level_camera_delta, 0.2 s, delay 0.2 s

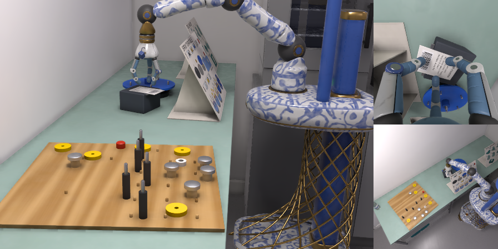R -146 407 1752, 0 100 0, -79 0 61, 47, tips 0 -32 147, 27 15 147, -27 16 147. Base. Camera 530, 1 32 95, 100 -2 0

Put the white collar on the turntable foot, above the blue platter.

R507507395500500500500t500500500i500500500m500501500 B500500500
